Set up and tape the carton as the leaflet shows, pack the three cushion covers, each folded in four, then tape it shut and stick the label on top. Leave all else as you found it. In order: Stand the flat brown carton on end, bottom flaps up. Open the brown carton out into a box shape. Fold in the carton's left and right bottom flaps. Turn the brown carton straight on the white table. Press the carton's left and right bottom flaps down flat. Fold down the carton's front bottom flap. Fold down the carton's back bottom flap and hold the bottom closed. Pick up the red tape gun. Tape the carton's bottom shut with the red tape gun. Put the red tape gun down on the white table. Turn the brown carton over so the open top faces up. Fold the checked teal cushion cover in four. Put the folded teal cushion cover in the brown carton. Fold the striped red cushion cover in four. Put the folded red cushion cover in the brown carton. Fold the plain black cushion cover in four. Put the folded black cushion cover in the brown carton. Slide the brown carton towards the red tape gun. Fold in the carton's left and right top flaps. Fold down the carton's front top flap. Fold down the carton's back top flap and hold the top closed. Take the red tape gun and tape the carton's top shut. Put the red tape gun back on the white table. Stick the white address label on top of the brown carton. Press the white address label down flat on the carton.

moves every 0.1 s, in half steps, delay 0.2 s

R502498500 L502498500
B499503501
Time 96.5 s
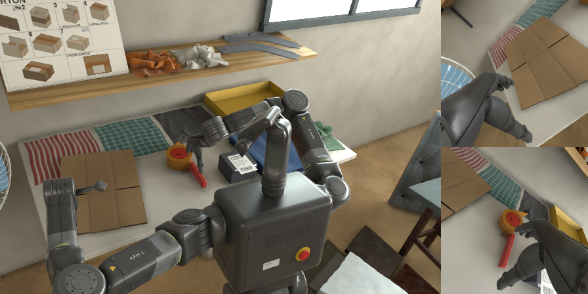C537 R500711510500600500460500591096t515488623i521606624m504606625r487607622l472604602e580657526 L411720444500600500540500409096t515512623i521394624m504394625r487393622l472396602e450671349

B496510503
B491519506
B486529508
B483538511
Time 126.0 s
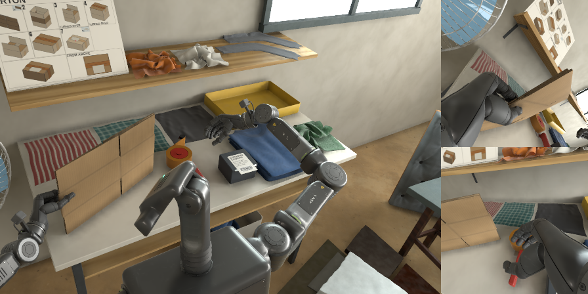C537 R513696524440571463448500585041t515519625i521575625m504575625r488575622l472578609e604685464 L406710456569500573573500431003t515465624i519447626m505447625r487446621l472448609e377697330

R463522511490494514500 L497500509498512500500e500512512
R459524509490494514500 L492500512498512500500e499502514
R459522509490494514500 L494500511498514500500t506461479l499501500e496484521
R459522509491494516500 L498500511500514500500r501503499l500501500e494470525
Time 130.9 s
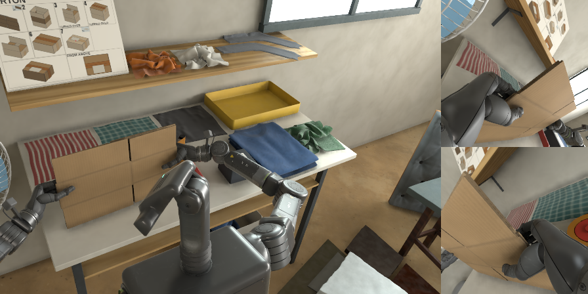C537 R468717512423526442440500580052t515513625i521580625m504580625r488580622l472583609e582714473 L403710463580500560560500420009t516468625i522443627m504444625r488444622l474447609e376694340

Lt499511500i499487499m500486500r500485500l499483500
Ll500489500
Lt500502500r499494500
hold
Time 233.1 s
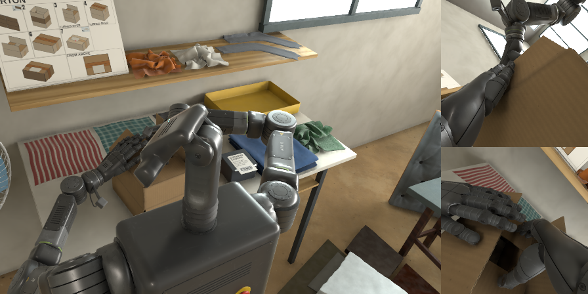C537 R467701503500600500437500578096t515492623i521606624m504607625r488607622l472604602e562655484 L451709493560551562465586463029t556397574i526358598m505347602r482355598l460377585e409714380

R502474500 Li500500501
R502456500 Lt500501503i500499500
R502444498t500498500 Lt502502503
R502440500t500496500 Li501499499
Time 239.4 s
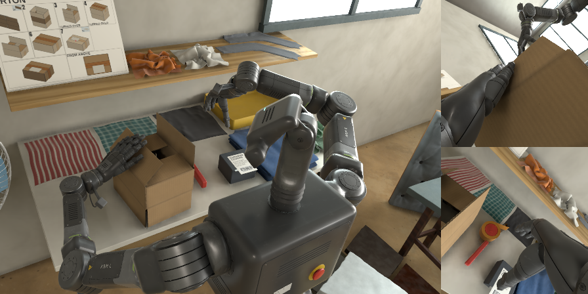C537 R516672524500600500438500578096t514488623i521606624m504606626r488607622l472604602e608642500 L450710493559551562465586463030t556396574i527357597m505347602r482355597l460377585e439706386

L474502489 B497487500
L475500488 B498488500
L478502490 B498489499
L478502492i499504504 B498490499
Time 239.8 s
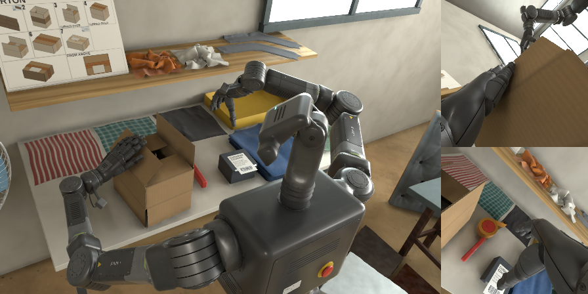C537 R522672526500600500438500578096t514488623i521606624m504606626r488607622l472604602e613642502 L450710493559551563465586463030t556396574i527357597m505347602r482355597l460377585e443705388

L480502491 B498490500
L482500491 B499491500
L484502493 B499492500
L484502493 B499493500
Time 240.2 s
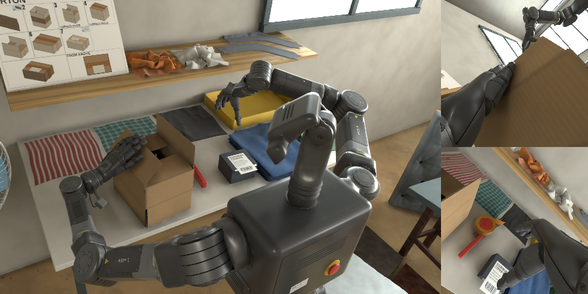C537 R527672528500600500438500578096t514488623i521606624m504606626r488607622l472604602e619642504 L450710493559551562465586463030t556396574i527357597m505347602r482355598l460377585e447703390

L487502494 B499494500
L491500494 B499495500
L493502495 B499496500
L493502495i498503503
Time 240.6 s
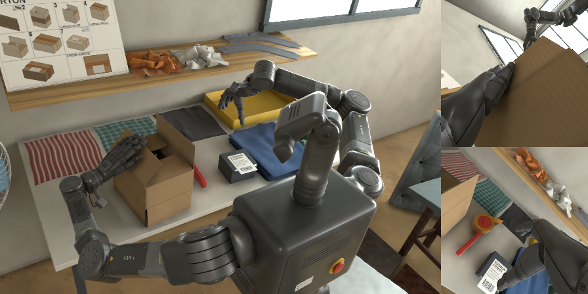C537 R529672529500600500438500578096t514488623i521606624m504606626r488607622l472604602e621642505 L450710494559551562465586463030t556396574i527357597m505347602r482355598l460377585e449703392

B499499500
hold
Li498504504
hold
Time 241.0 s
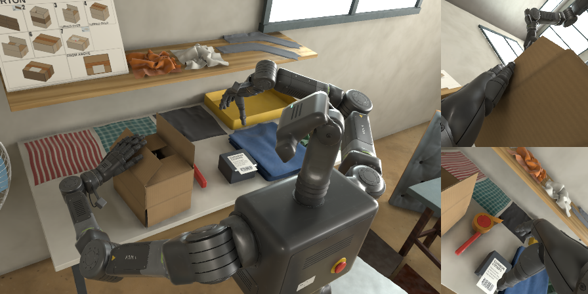C537 R530672529500600500438500578096t514488623i521606624m504606626r488607622l472604602e622642505 L450710493559551562465586463030t556396574i527357596m505347602r482355597l460377585e450702392

Li499504505
Li499503504
Li499504505
L500502498
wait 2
L502498500500500500500
hold
Li499504504
L500500498
hold
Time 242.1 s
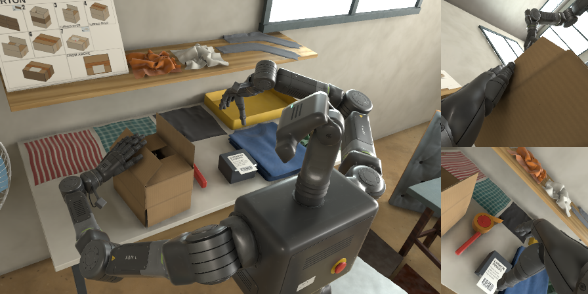C537 R530672529500600500438500578096t514488623i521606624m504606626r488607622l472604602e622642505 L450709493560550563465586464029t556396574i526358598m505347602r482355598l460377585e450702392

hold
Li500502503
Li500502502
hold
Li499502502
Li499503503
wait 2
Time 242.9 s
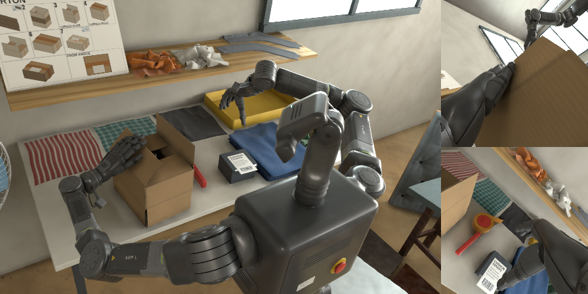C537 R530672529500600500438500578096t514488623i521606624m504606626r488607622l472604602e622642505 L450709493560550563465586464030t556396574i527356597m505347602r482355597l460377585e450702392

hold
hold
Li499503504
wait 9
Li500503503
hold
hold
Li499503503
hold
hold
Li499504504
hold
hold
Li499503504
hold
hold
hold
hold
Li500503504
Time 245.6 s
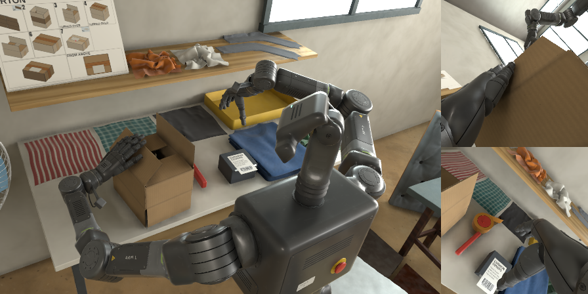C537 R530672529500600500438500578096t514488623i521606624m504606626r488607622l472604602e622642505 L450709493560550563465587464030t556396574i527357597m505347602r482355598l460377585e450702392

hold
Li500503503
Li499505505
hold
Li499504503
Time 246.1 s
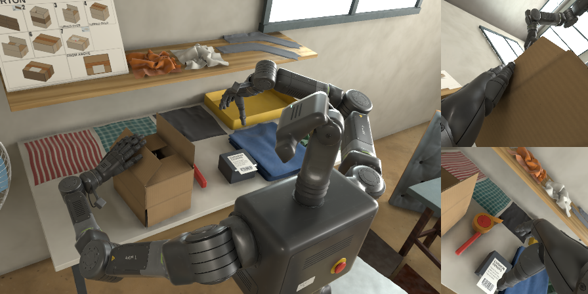C537 R530672529500600500438500578096t514488623i521606624m504606626r488607622l472604602e622642505 L450709493560550563465587464030t556396574i527356597m505347602r482355598l460377585e450702392

Li499503503
hold
hold
hold
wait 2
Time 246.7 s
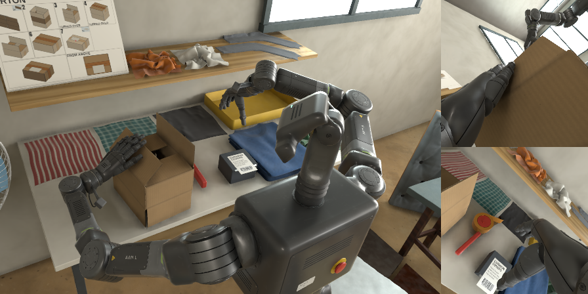C537 R530672529500600500438500578096t514488623i521606624m504606626r488607622l472604602e622642505 L450709493560550563465586464030t556396574i527357597m505347602r482355598l460377585e450702392

hold
Li500504504
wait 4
Li499503504
hold
Li499504505
Li499504504
hold
hold
hold
R498500500501496504500 Li500503504
R496502501503492508500
R492506501506486511500
R490508502507482515500
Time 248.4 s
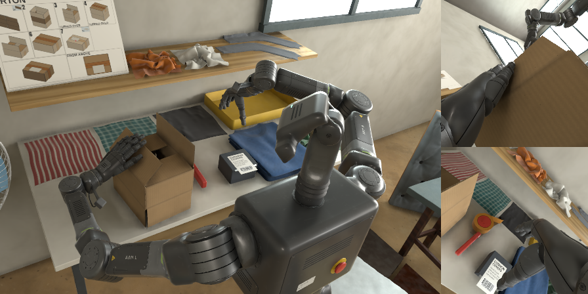C537 R529672529499600500436499577096t514488623i521606624m504606626r488607622l472604602e623643505 L450709493560550563465586464030t556396574i527356597m505347602r482355598l460377585e450702392

R488510502505482517500 Li499503504
R486510502505482517500
R484510503505480517500 Li499502503
R482512501507480517500 Li499504504
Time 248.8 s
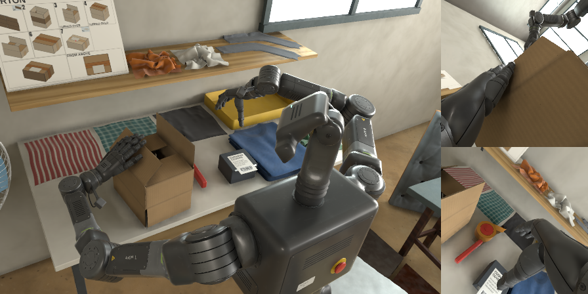C537 R526674530488599504428488568096t514488623i521606624m504606626r488607622l472604602e627648505 L450709493560550563465587464030t556396574i527356597m505347602r482355598l460377585e450702392

R482512501508482519500
R482512501508482519500
R480514500505480517500
R477514498505480517500 Li500501501
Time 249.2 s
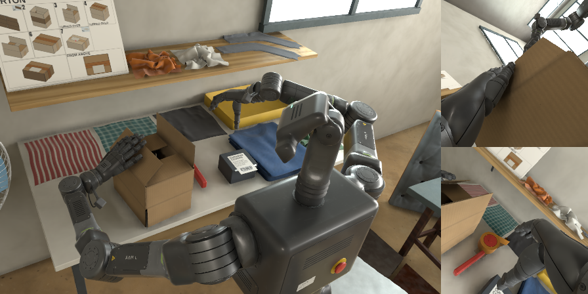C537 R522677531474596506421475557096t514488623i521606624m504606626r488607622l472604602e630654504 L450709493560550563465587464029t556396574i527358599m505347602r482355598l460377585e450702392

R478514500505482517500
R478516500508482519500 Li500501500
R477516498508482519500 Li499501500
R475516498506482519500 Li499501499
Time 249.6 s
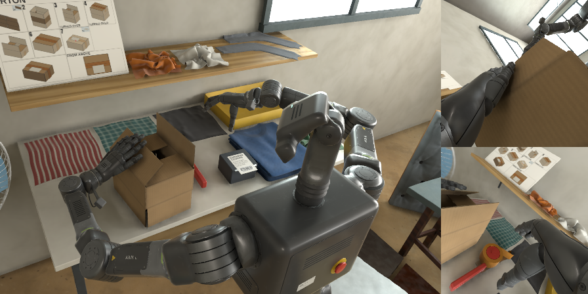C537 R516680531462592506418463544096t514488623i521606624m504606626r488607622l472604602e631659504 L450709493560550563465587464029t556396574i527358599m505347602r482355598l460377585e450702392

R473516497506482519500 Li499500499
R473518495507482517500 Li500500498
R471520495507482517500 Li500499497
R469518496506482519500 Li500498496
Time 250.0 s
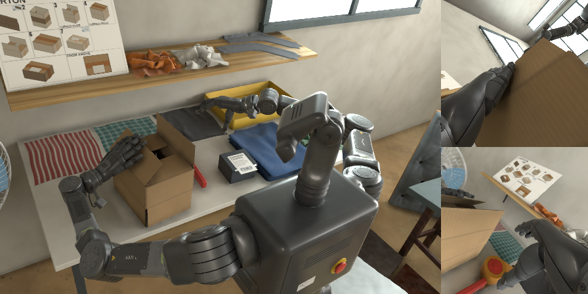C537 R510684531449586504419450531096t514488623i521606624m504606626r488607622l472604602e629665504 L450709493560550563465587464029t556396574i527358599m505347602r482355598l460377585e450702392

R469518496505482517500 Li500497495
R469520496507482517500 Li500497494
R468520494507480517500 Li500498495
R466522492507480517500 Li500497494
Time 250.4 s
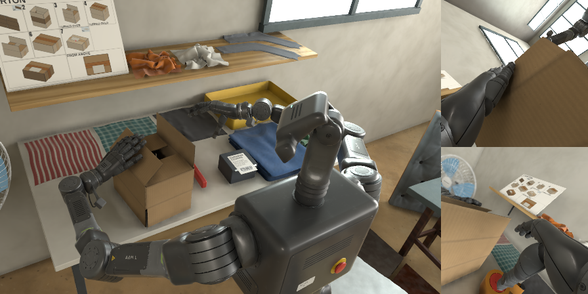C537 R504687530439580501422440519096t514488623i521606624m504606626r488607622l472604602e626672504 L450709493560550563465586464030t556396574i527356597m505347602r482355598l460377585e450702392

R464520492507482517500 Li500497494
R464522490509482519500 Li500497493
R464522490509480519500 Li500497494
R464522492507480515500 Li501497493
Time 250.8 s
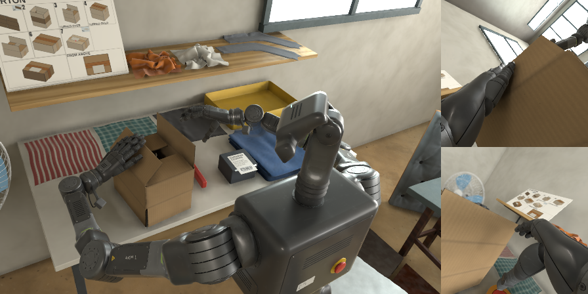C537 R494692529429570494429429504096t514488623i521606624m504606626r488607622l472604602e613690500 L450709493560550563465586463032t556396574i527353592m505347602r482354596l460377585e450702392

R470516493504484513500 Li501498496
R479512494504490509500 Li500501502r501502503
R491506496503496506500 Li500503504m500501501
Lm499501502
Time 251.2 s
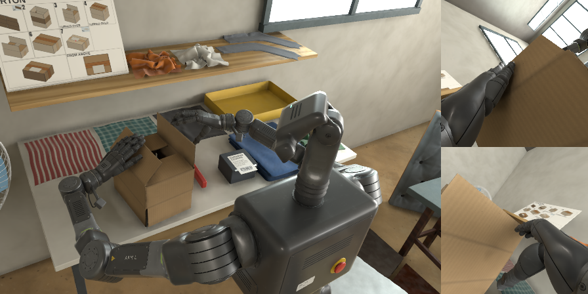C537 R488696527423563488437423492096t514488623i521606624m504606626r488607622l472604602e603696496 L450709493560550563465586464032t556396574i527351590m505347601r482354596l460377585e450702392

Lm499500500r500501502
Li500503504
Li500504505r500503503
Lr500503503
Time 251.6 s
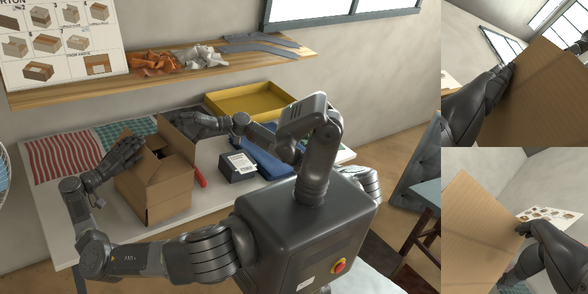C537 R486697527422561487439421490096t514488623i521606624m504606626r488607622l472604602e601697495 L450709493560550563465586464031t556396574i527354593m504347602r482354596l460377585e450702391

Li500504505r500502501
R504496499 Li500503503r500501500
hold
Lr500500499
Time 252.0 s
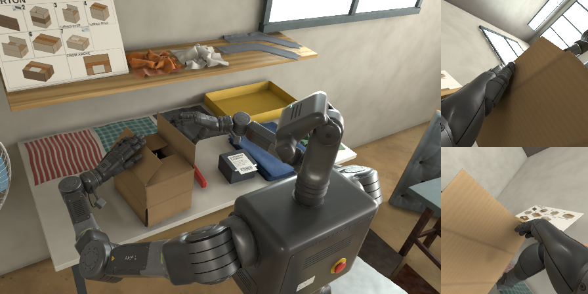C537 R486697527422562487439421490096t514488623i521606624m504606626r488607622l472604602e601697495 L450709493560550563465587464030t556396574i527356597m504347602r482356599l460377585e450702392

R502498500 Li500502502r500500498
Lr500500498
Lr500499496
Lr500498495
Lr500498495
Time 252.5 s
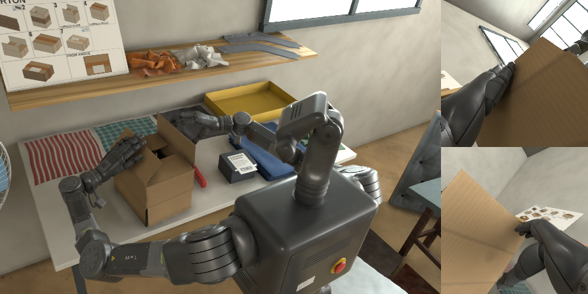C537 R486697527422562487439421490096t514488623i521606624m504606626r488607622l472604602e601697495 L450709493560550563465586464030t556396574i527357597m504347602r482356599l460377585e450702392

Lr500499498
R502498498 Lr500500501
R495494493e497492505 Lr500500502
R487490486 Lr500501502
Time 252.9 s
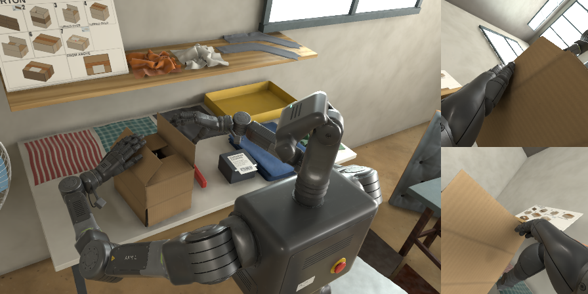C537 R486697527422562487439421490096t514488623i521606624m504606626r488607622l472604602e601697495 L450709493560550563465586463030t556396574i527356596m504347602r482354595l460377585e450702392

R485488484 Lr500501502
R482490481502498498500 Li499503504
R480490479503498491500
R482490479502500487500
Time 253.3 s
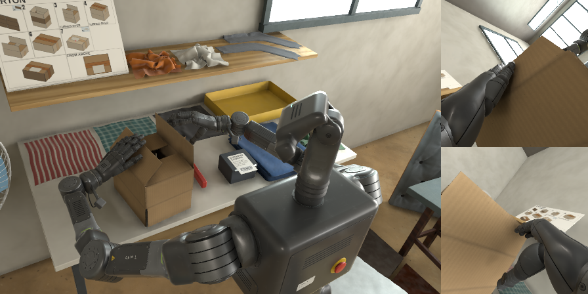C537 R484696525422562488439421490096t514488623i520604625m504606626r488607622l472604602e601696496 L450709493560550563466586463030t556396574i527356596m504347602r482355597l460377585e450702392

R484490479503500483500i503503499 Lt499500500i500504505
R486492478505498483500
R486494478505498483500 Li501503504
R484496479503498483500i505504499 Lt499500501i501502502
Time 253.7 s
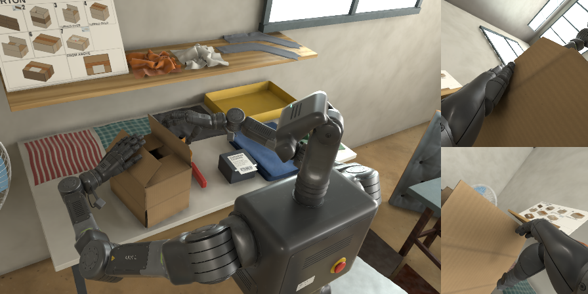C537 R480694521429570489431429489096t514488623i518604624m504606626r488607622l472604602e599690499 L450709493560550563466587464030t556396574i526356597m504347602r482355597l460377585e450702392

R484498479503498481500i505504499 Li500503503
R484500479505498481500i505503499 Lt499500501i500504504
R486502478505496481500i505500499
R486504480505496481500i505498500e481460509 Li500501500
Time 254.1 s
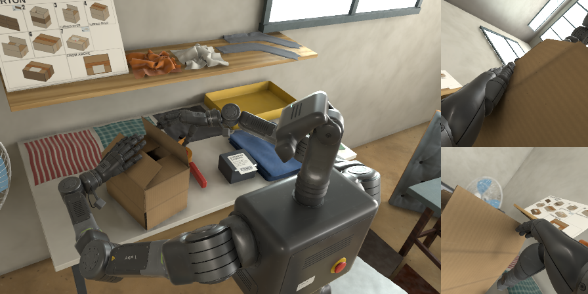C537 R477694519439578490423438489096t514488623i520608623m504606626r488607622l472604602e597682502 L450709493560550563466587464028t555396574i527359601m504347602r482355597l460377585e450702392

R489506482505498481500i505495502 Li500500498
R491508485505498481500i505492503 L504500501i500499497
R496508489i504489504 Li499499497
Ri503487504 Li499498496
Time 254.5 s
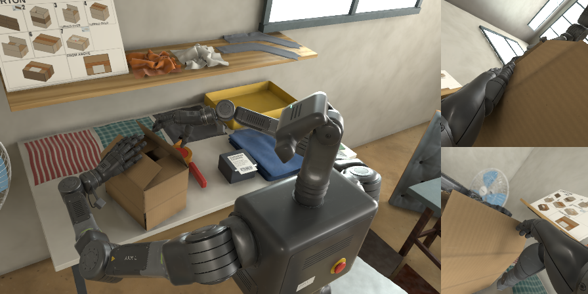C537 R475694516447584492417446487096t515488623i521610622m504606626r488607622l472604602e595676503 L450709493560550563466587464028t555396575i527361602m504347602r482355597l460377585e450703391

R501506494i502487504 Li500497494
Ri501489503 Li500496493
Ri501491502 Lt501500500i501496493
Li500499499
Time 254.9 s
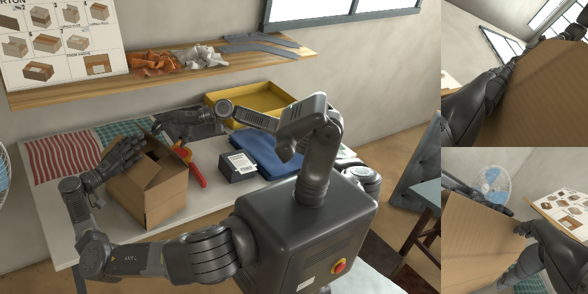C537 R475694516449586492415449487096t515488623i522599626m504606626r488607622l472604602e593674504 L450709493560550562465586463028t555396574i526358598m504347602r482355597l460377585e450702391

R499506494i501494501 Li500500501
R492506491501496496500i500494501 Lt501501501i500501502
R485506486501494494500i500495501
R483506485501494494500 Ll500501501
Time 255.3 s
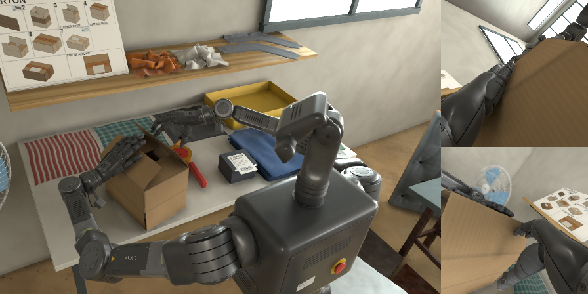C537 R475694516449586492415449487096t515488623i522595627m504606626r488607622l472604602e593674504 L450709493560550562465586463029t555395573i527356596m504347602r482355597l460377585e450702391

R481504485501494494500 Lt501501502
R481504483503494493500i501501500
R481504483503494493500i501504500 Lt501501502
R483504485503496491500i501506499 L503502495496498503500t497500502
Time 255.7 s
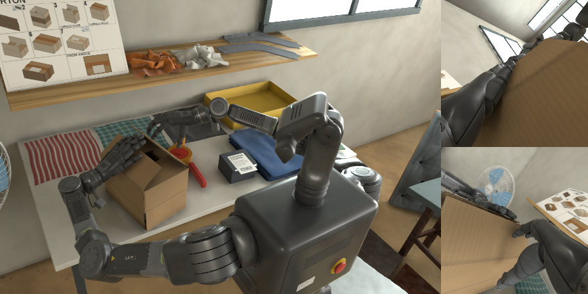C537 R471695513452587491414451483094t515488623i520587628m504606626r488607622l472604602e588673503 L450709493560550562465586463030t557396574i527357596m504347602r482355597l460377585e450702392

R485502484502498489500i502509498 L502502487495496505500t498500502
R490502488503498491500i502511498 L501502484493494507500t501501501
R494504489501500494500i502511498 L499500482493492507500
R496504491501500494500i502508498 L499500482493494507500
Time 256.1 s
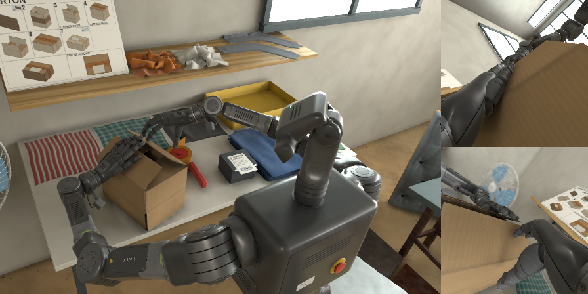C537 R468695512457590491412456481096t515488623i520592627m504606626r488607622l472604602e584671502 L449709491558553562465585461029t554396575i527357596m504347602r482355597l460377585e449703389

R499502492501500494500 L499500482493494507500
R499504494i502503499 L499502482493494507500
R501506494501500496500i501500500 L498502480493494507500
R501506494503502493500i501498501 L498500480493494505500l501501502
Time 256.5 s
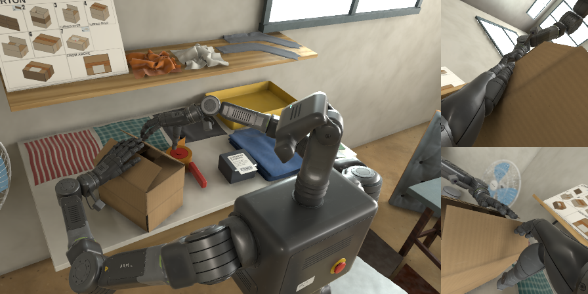C537 R467695511460591491411459482096t515488623i521602625m504606626r488607622l472604602e582670502 L447710487551559562463581454029t555396574i527357596m504347602r482355597l459377584e447702380

R501506496i500495501 L498500480493494505500
R501508496501502496500 L498502480493494507500t502501501l502502503
R503508495501502496500i500494502 L498502480493494507500l501501502
Ri500492503 L500500488t502501500
